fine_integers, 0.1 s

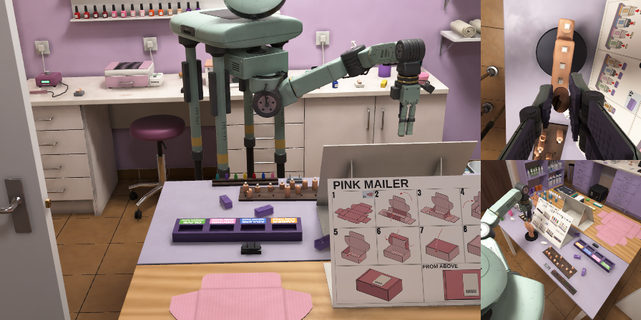R 777 149 226, 0 0 -100, 91 -42 0, 17. Base. Camera 1973 -1147 830, -80 47 -38, 52 86 -4
77675,14899,22589,-26493,-16869,84,1670,0,0,0

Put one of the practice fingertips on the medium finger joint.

79391,17828,22889,-25045,-18865,-19,0,7,25,1
